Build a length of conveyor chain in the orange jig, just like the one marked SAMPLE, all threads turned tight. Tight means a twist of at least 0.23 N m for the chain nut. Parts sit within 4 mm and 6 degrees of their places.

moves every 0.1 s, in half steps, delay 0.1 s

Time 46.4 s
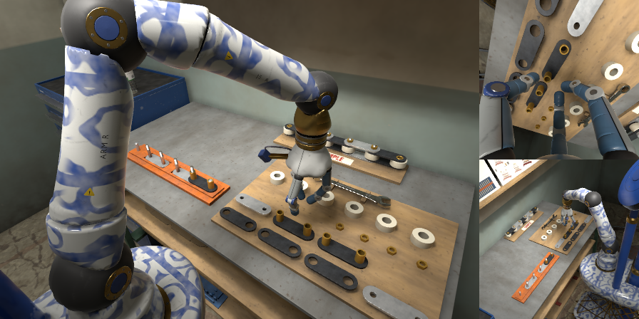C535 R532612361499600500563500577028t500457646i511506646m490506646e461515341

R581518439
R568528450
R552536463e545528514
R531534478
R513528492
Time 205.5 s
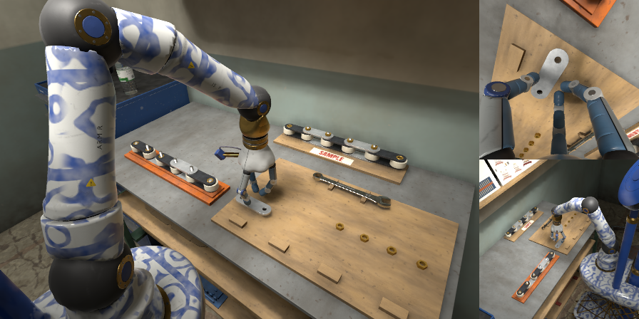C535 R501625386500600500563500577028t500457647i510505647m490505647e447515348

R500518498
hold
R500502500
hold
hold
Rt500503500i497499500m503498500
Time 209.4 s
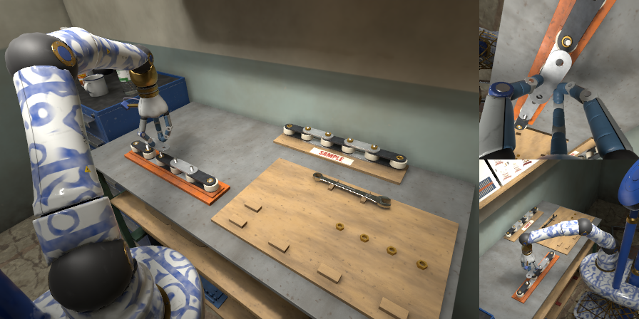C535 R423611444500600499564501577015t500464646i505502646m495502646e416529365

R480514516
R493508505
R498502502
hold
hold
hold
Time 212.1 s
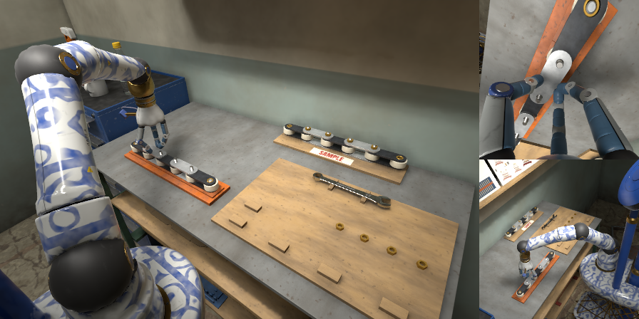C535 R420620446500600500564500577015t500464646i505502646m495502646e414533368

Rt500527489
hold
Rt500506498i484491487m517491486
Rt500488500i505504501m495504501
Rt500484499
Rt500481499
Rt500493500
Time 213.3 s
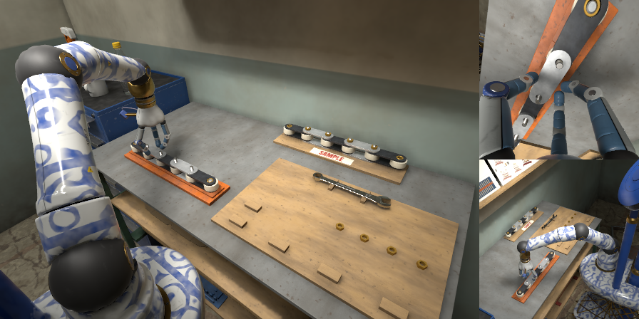C535 R420620446500600500563500577028t500456647i510506647m490506647e414533368

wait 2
Rt500499501i503502501m496502501
Rt500490502i518510505m482510505
Rt500475503i538522506m467519507
Rt500468500i547527501m451528501
Rt500475498i539522497m455526495
Ri530517493m469518492
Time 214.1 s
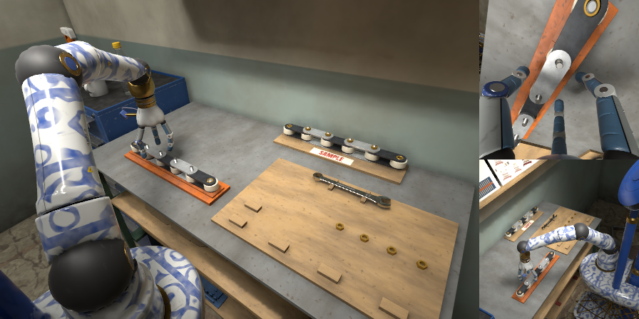C535 R420620446500600500563500577106t500428649i548528653m452528653e414533368

Rt500493498
hold
Ri503502499
Rt500503500i499499500m502499500
R504482497500498500500t500516500i494496500m507496500
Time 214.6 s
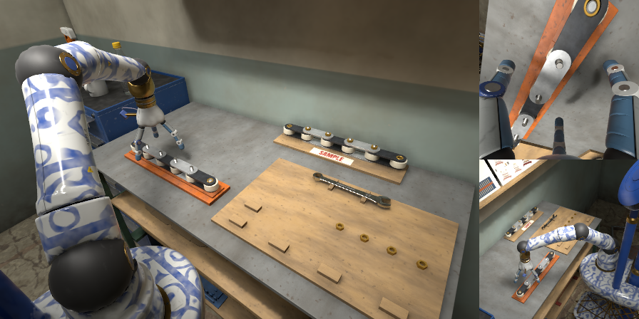C535 R420620446500600500563500577142t500418647i571541647m430541646e414533368

R511462492t500514500i490494500m511494500
R531456478500488500500t500510499i491495499m510494500
R554462462500474500500t500505500i491495500m510494500
R573472451500466500500i490495500m510494500
R580484446500464500500t500504500i490494500m510494500
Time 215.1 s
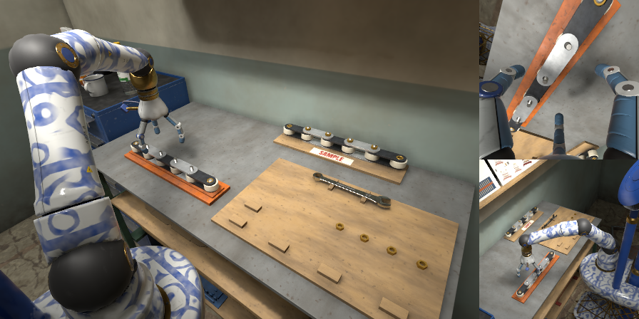C535 R429611440500600500552500585115t500435647i558533647m444532647e421524361

R580494446498464498500t500505500i490494500m510494500
R580498446498464498500t500507500i490494500m511494500
R580498446498464500500t500508500i490494500m511494500e531476470
R582500445500464500500t500508500i490494499m510494496e529480471
R580500446500464498500t500508500i490494494m510494491
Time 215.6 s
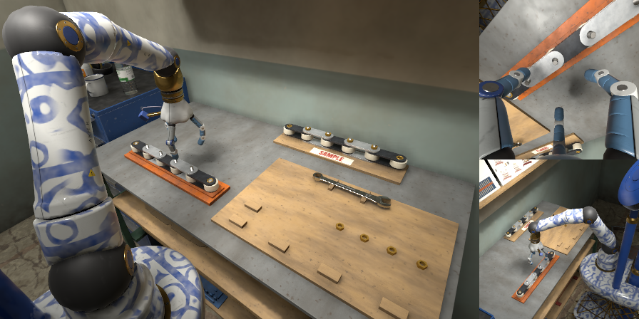C535 R451610425499600500519500598085t500444647i543524647m460523646e431516351

R582500445498464498500t500508500i489494490m511494487
R580500446498464498500t500508500i489494488m510494490
R580500446500464498500t500511494i490495491m510494494
R580498446500464498500t500512489i491495495m509495498
R580500446498462498500t500512487i491495498m505497499
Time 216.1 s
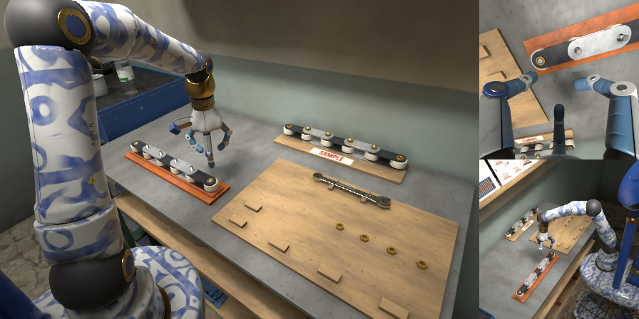C535 R472610412500600501488499599054t500456646i527516634m474515633e438513345

R580500446498462498500t500511491i495497500m504498500
R580500446498464498500t500509496i496498500
R580498446500464498500t500507499m502499500
R580498446500464500500t500506500
R580500446500464500500t500505500
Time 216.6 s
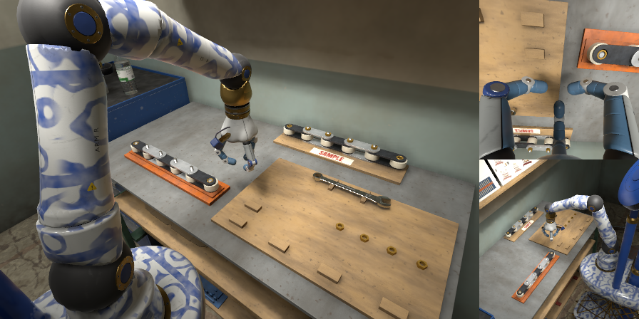C535 R496610396500600500451500587030t500474633i519511633m481511633e448512340

R580500446500464498500t500504499i499499499m501499499
R580502446500464498500t500505498i496497498m504497498e527506505
R580504446498464498500t500501500i500499500m500500501
R580506448498464498500i501500501m499501501
R580508446500462498500
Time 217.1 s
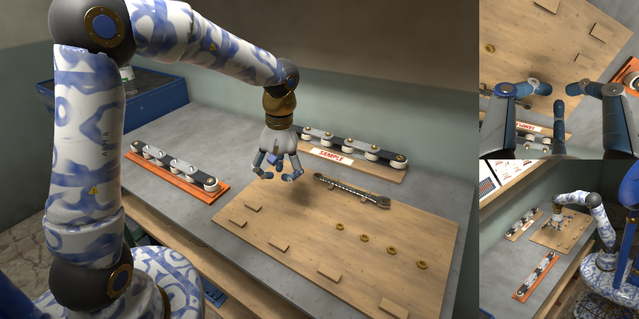C535 R519611381499600500424500565023t500480632i517509632m483510632e458514341

R578514446500462498500
R578518448500464498500
R577526450500464498500
R572536449500464498500
R560546457499466496500
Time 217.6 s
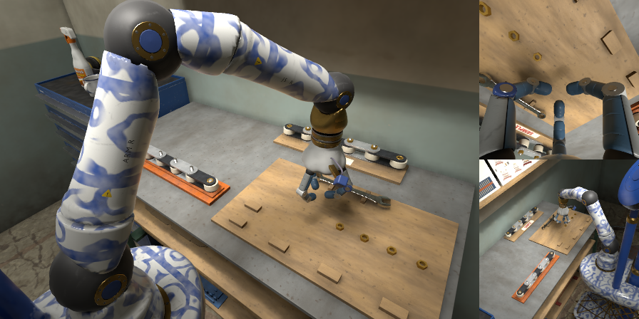C535 R540616367499600500406499534026t500479633i518510633m481511633e473520342

R547554467499470496500
R528550483500480498500
R511538494
R502520500
hold
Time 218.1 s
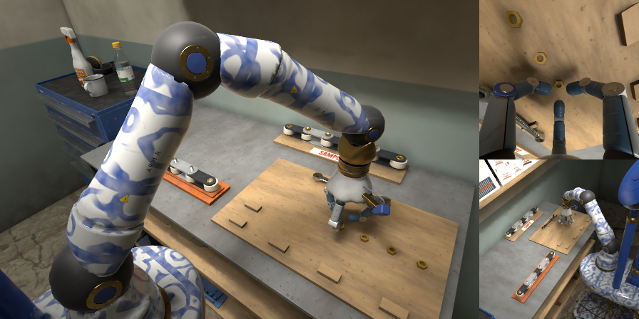C535 R549628361500600500401500516026t500479633i518510633m481511633e481525342

R500500500
hold
hold
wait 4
R500516502e502508512
R499530506500498500500
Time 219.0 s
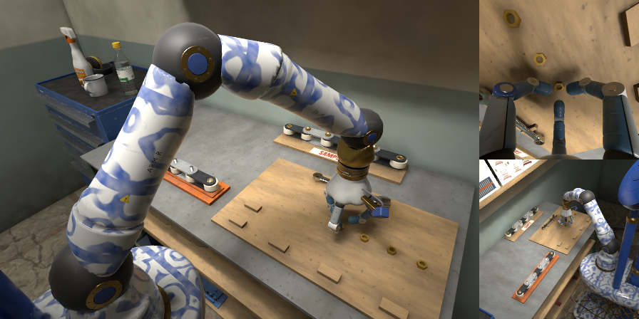C535 R549630361500600500401500517026t500479633i518510633m481511633e481526343

R499530506
R500520500
R500510500
hold
hold
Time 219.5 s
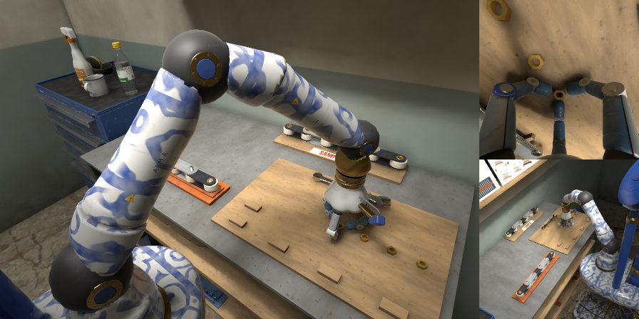C535 R549635362500600500401500516026t500479633i518510633m481511633e483528345

hold
Rt500505500i495498500m505497500
hold
Rt500505500i495497500
Rt500504500i495497500m505497500
Rt500504500i495497500m505497500
Rt500499499i499499499m501499499
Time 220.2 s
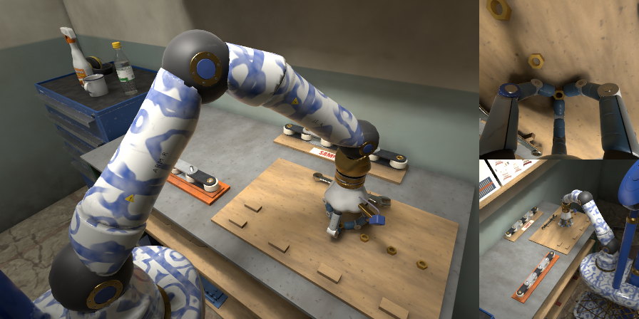C535 R549635362500600500401500516014t500485633i513508633m487508633e482528345

Rt500501498i496498497m504498497
Rt500504496i493496494m507496494
Rt500507496i491495493m509495493
hold
Rm508496495
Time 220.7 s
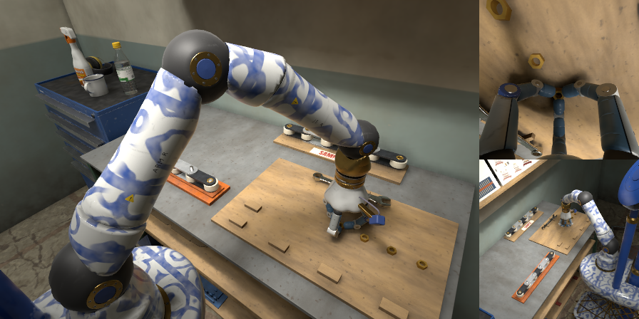C535 R549635362500600500401500516012t500485632i512507632m488507632e483528345

hold
hold
R500486500
R498468500
R490448504500498500500
R480434512500494500500
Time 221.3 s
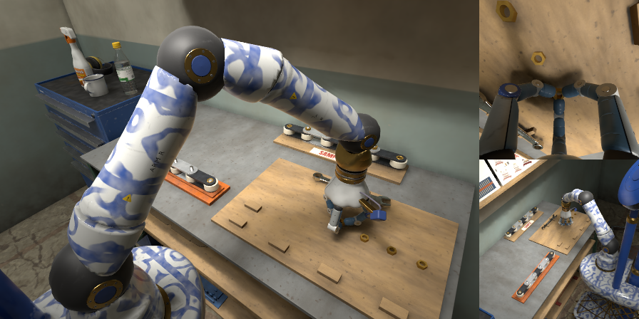C535 R549628363500600500401500515012t500485632i512507632m488507632e480525343

R456434526500482500500
R434444542500472502500
R421462550500468502500
R416480553498466502500
R412492556498466502500
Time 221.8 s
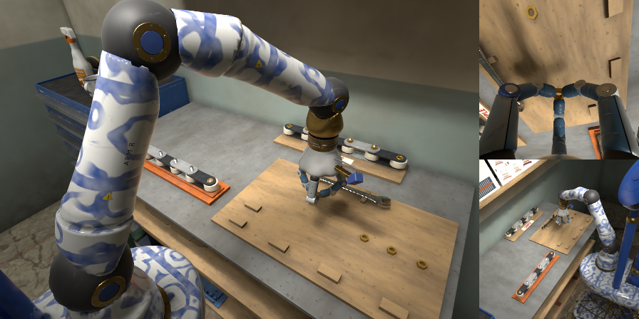C535 R531615373501600500401501490012t500485632i512507632m488507632e466516339

R411498558500468502500
R410500556500468500500e457486499
R410500556500466500500e462490503
R411500558500466502500
R412500556500468502500
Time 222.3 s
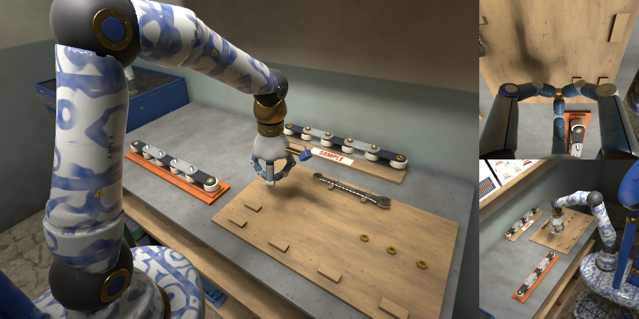C535 R505615389501600500409501459012t500485632i512507632m488507632e455512338

R412500556500468502500
R412498556500466502500
R412500556500466502500
R410500556500468502500
R410500556500468500500
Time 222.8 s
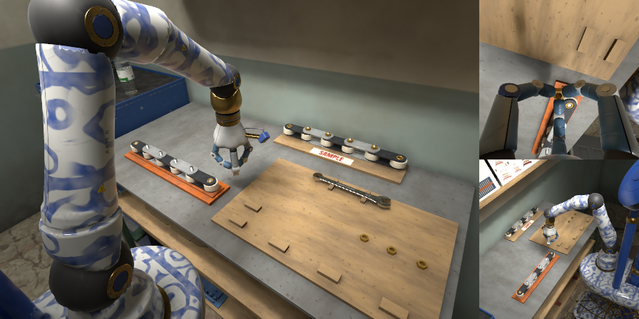C535 R481615404500600500426500433012t500485632i512507632m488507632e449512340

R413500558500466500500
R413500558500466502500
R410500556500468502500e479510530
R410498556502468502500e475512531
R410500556502466500500
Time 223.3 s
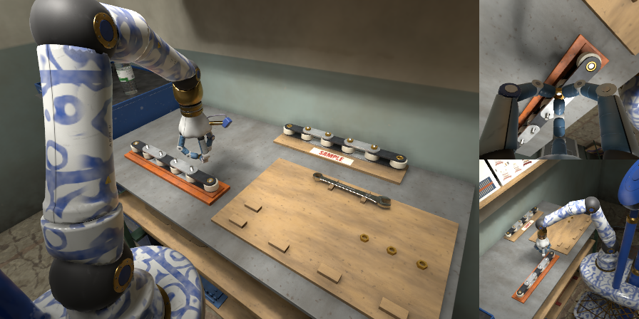C535 R456615419500600500451500413012t500485632i512507632m488507632e443515348

R412500556500466500500
R412500556500468502500
R410500556502468502500
R412500556502468500500
R412500556500466500500
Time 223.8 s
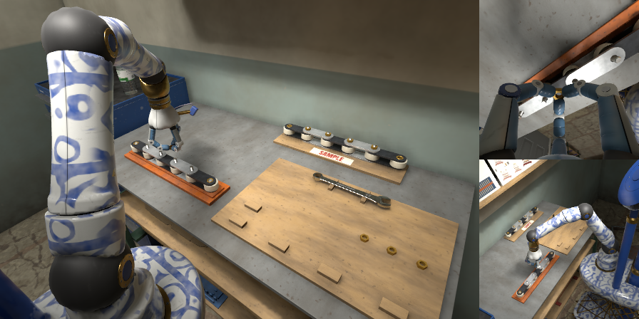C535 R431615434501600500481500402012t500485632i512507632m488507632e438521359

R412500556500466502500
R421502550502472502500
R434504542502476500500i493495495m507495495
R454508528502482500500e474526527
R472512517502490502500
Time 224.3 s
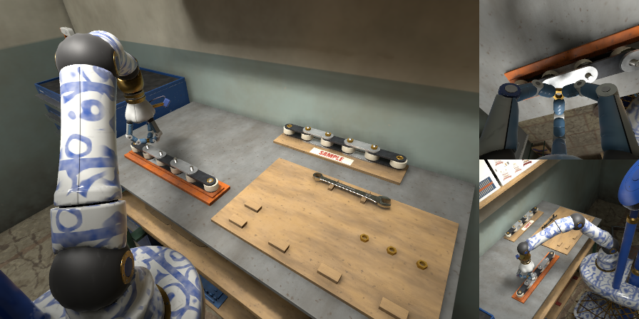C535 R411616447501600499506499400012t500485632i512506632m488507632e431531371

R487506508500496502500
hold
hold
R502500500502500500500
hold
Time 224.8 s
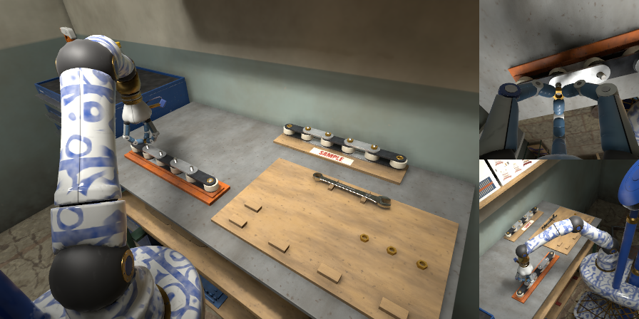C535 R409617448500600500508500400012t500485632i512506632m488507632e430532372

hold
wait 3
R498508498
R498516498
R498514498
R500508500
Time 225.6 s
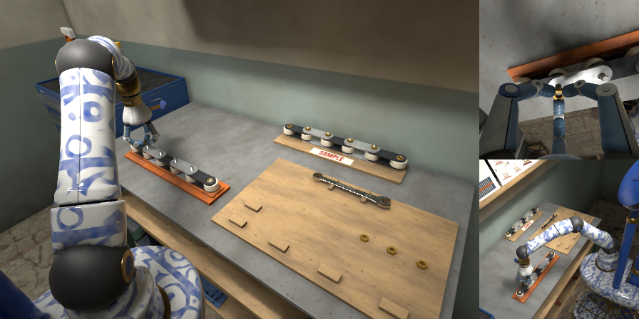C535 R409620447500600500508500400012t500485632i512506632m488507632e430532372

R500506500
R500504500
R500502500
hold
hold
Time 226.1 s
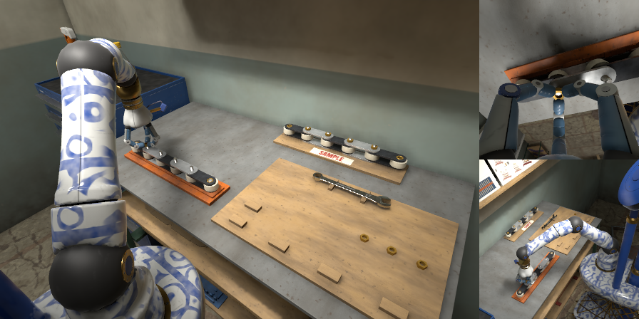C535 R409621447500600500508500400012t500485632i512506632m488507632e430533372

hold
R500502500
R500506500
hold
R500502500500504500500
R500500498500518500500
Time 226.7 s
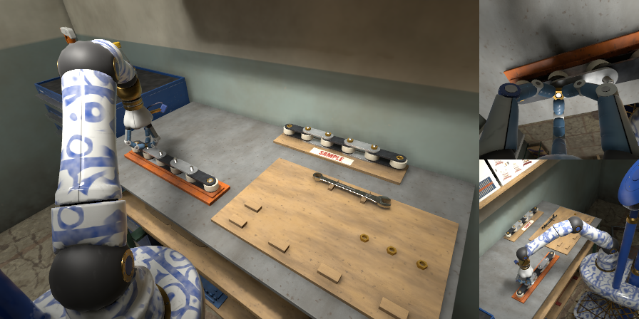C535 R409622448500600500507500400012t500485632i512506632m488507632e430533373

R500500498500538500500
R500500500500568500500
R500500500500594500500
R502500500500604502500
R502500500500606502500e475498494
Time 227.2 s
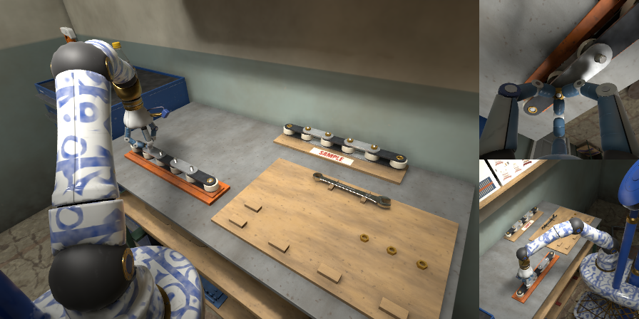C535 R409622448500600500442500419012t500485632i512506632m488507632e426533372

R500498498500606500500
R500498498500606500500
R500500500500606500500
R502500500500606500500
R502498498500606500500
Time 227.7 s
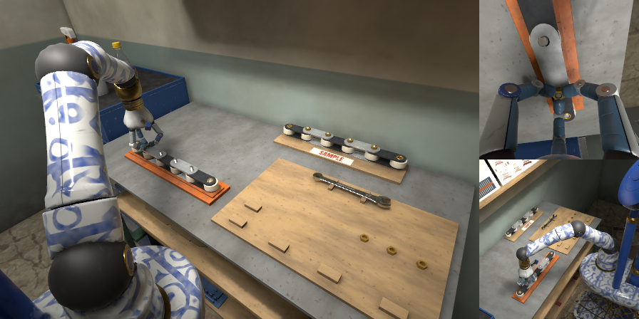C535 R409622448500600500400500507012t500485632i512506632m488507632e420533371

R500498498500606500500e473504495
R500498498500606500500
R500498498502606500500
R500498498502606502500
R500498498500606502500
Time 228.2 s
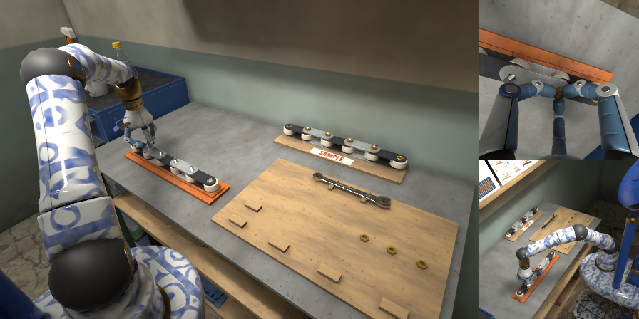C535 R409622448500600500454500589012t500486632i512506632m488507632e413534370

R500498498500606502500e473510497
R500498498500606500500
R500498498500606500500
R500498498500606502500
R500498498500606502500
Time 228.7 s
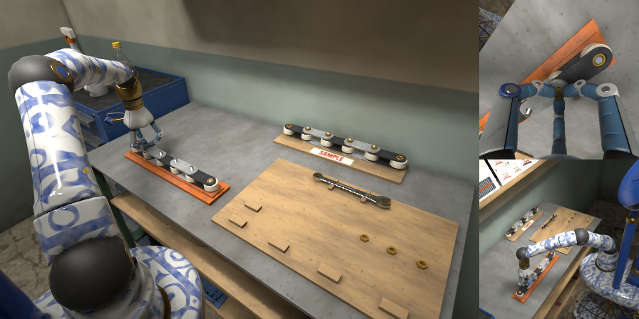C535 R409622448500600500552500586012t500486632i512507632m488507632e407537369

R498498498500606500500e471512497
R498498498500606500500
R498498498500606500500
R498498498500606500500
R498498498502606500500
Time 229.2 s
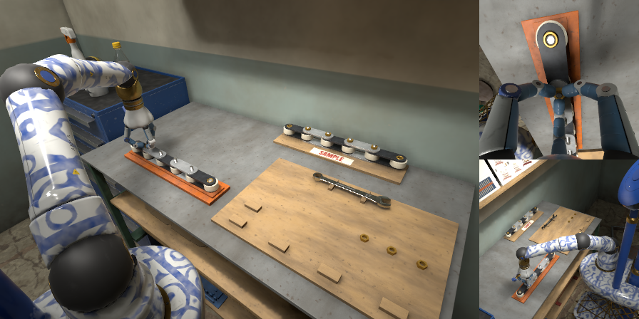C535 R409622448500600499600500501012t500486632i512507632m488507632e401540369

R498498498502606502500e473516497
R498498498500606502500
R498498498500606500500
R498498498500606500500
R498498498500606500500i491495494m507494494
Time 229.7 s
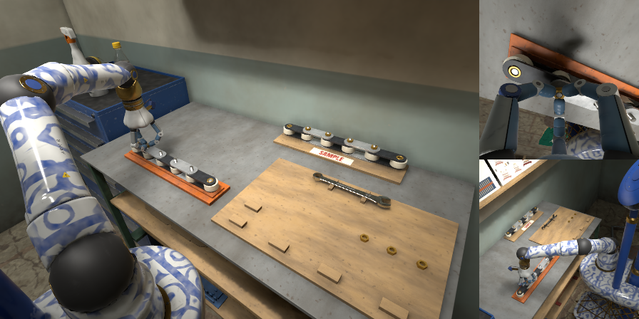C535 R410622448500600500553500415012t500486632i513506633m488507632e395545369

R496498499500598502500e480520501
R498498498500562502500
hold
R498500500
hold
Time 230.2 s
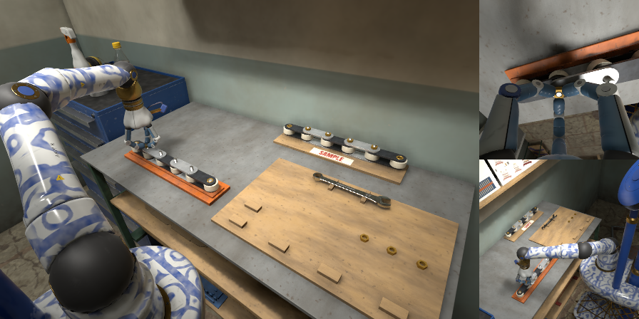C535 R409622448500600500508500400012t500486632i513506633m489506632e393547369

Rt500504497i492497495m505496497
Rt500501499i497499498m502499499
R498500498500496498500t500499500i501500500m499500500
R498500498500494498500t500499500i501500500m499501500
R498500500500488500500t500498500i501501500m498501500
R500500500500472500500t500498500i501501500m497501500
R500500500500452500500t500495500i503502499m496502500
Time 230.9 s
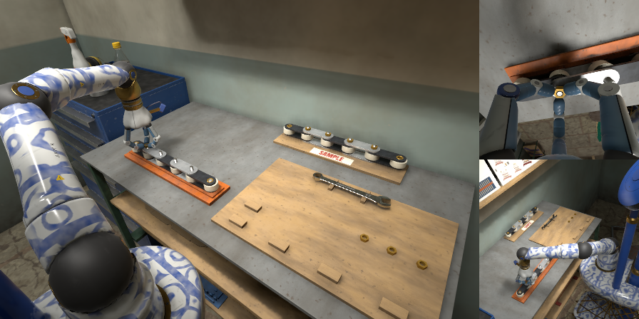C535 R409622448500600500519500402017t500483632i516508634m487507632e393547369

R500500500500426500500t500497500i503502499m496502500
R502500500500406498500t500498500i503503499m497502501
R502500500500398498500i501502499
R500498500500396500500i500501500e516486499
R502498500500394500500i499500500
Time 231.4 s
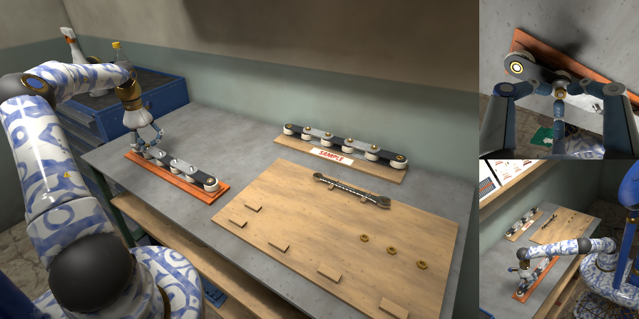C535 R409622448500600500587500451025t500480632i518511632m483510633e398543369

R500500498500394498500i499499500
R502500500500396498500
R502498500500396500500
R502500500500396500500e518488501
R500500500500396500500
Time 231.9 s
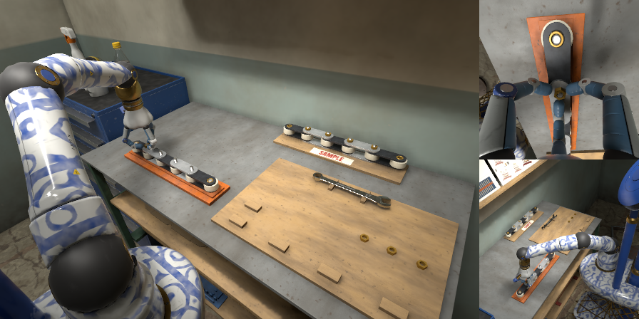C535 R409622447500600500588500548024t500480632i518510632m483510633e403539369

R500500500500394498500
R502498500500396498500
R500498500500396500500
R500500500498396500500
R502500500498396498500e517496503
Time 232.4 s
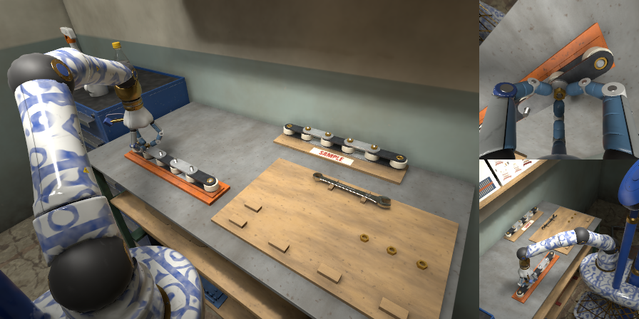C535 R409622447500600500507500600024t500480632i518510632m483510633e410535369

R500500500500396498500
R500500500500394500500
R502500500500394500500
R500500500500396500500
R500500498500396498500
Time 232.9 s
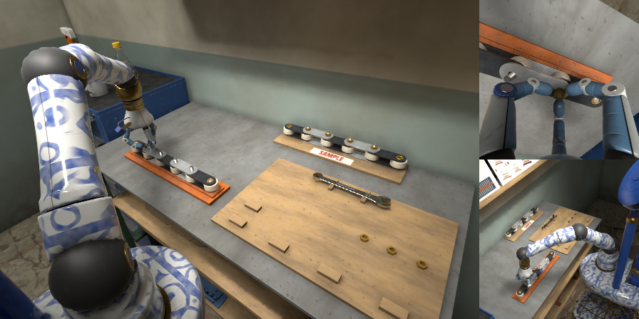C535 R409622447500600500419500559024t500480632i518510632m483510633e416534370

R500500500500396498500e517498503
R500498500498396500500
R500500500498396500500
R502500500500396500500
R500500500500394500500
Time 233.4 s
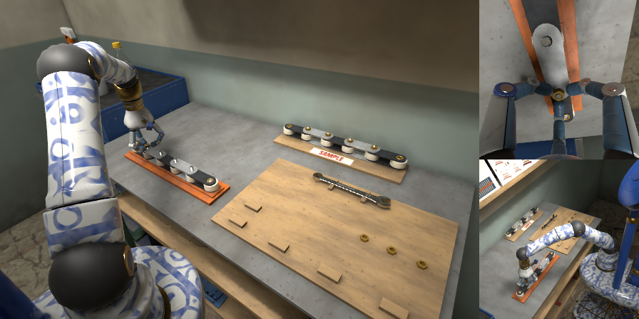C535 R409623447500600500407500463024t500480632i518510632m483510633e423533371

R500498500500394500500e516498501
R500500500500396500500
R500500498500396498500
R502500500500396498500
R500500500500402500500
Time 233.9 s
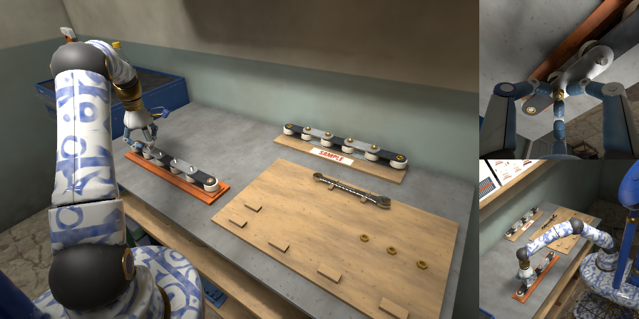C535 R409622447501600500481500402024t500480632i518510632m483510633e428533373

R500500500500440502500
R500500498500480500500
hold
R500498500
hold
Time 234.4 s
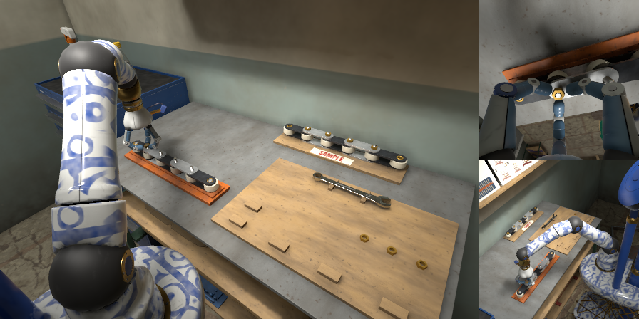C535 R409622447500600500509500400024t500480632i518510632m483510633e430533373

hold
hold
R500496500500496500500t500505500i496498500m504498500
R500494502500492500500
Ri496498500m505498500
R500498500t500504500i496498500m505497500e511502502
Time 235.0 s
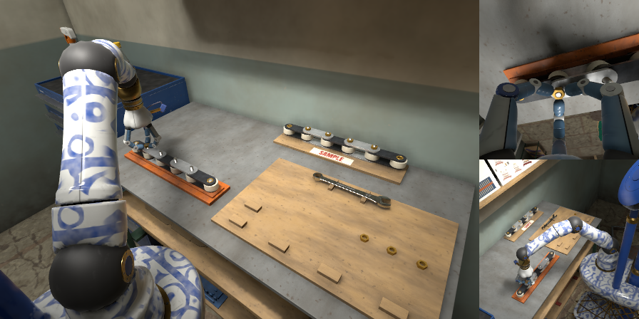C535 R409622448500600500512500401017t500484632i515509632m486508633e430533373

R500498500500502500500t500504500i496498500m501500500
R502500500500506500500t500499500i500499500m501499499
R500500498500524500500t500501498i497498497m504497496
R500500498500546502500t500503496i494496495m508495494
R500500500500574502500t500505497i494497496
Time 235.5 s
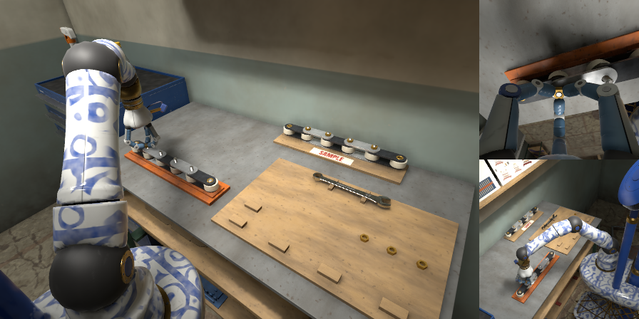C535 R409621448500600500498500400013t500485632i513507632m488507632e431533373

R500500500500596500500t500505497i493497496
R500498500500604500500m508496495
R500498500500604500500t500506497i493496495
R500498500500604500500e473500495
R500500500502606500500t500505497
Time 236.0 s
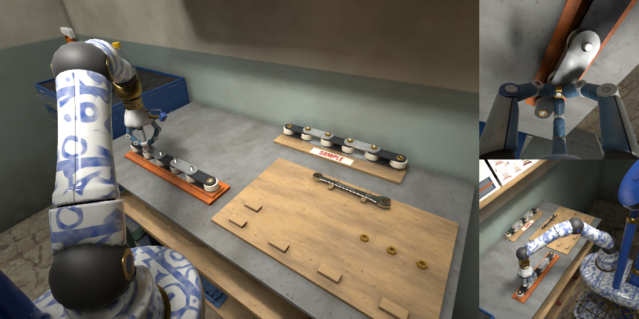C535 R409621448500600500426500433012t500486632i512507632m488507632e427533372

R500500500502606500500
R500500500500606502500
R500500500500606502500
R500500500500604500500
R500500500500604500500e473504497
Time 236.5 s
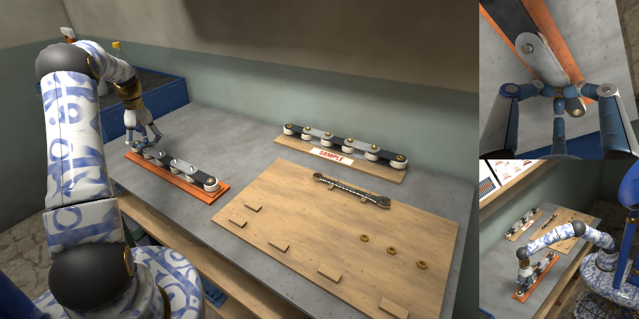C535 R409622448500600500407500537012t500486632i512507632m488507632e419533371

R500498500500606502500
R500498500500606502500
R500500500500604500500
R500500500500604500500
R500500500500606500500e473508497
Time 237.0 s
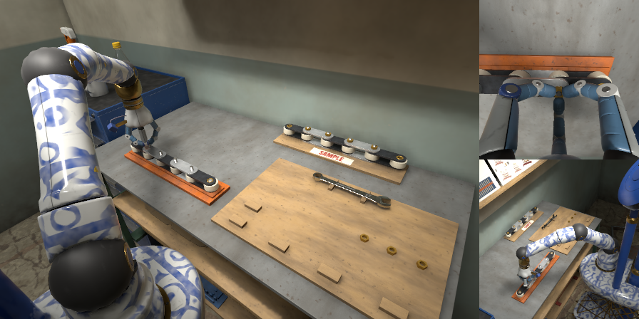C535 R409622448500600500482500598011t500486632i512507632m488507632e413535370

R500498500500606500500
R498498500500604502500
R498498500502604502500
R498498498500606500500e473512495
R498498500500606500500
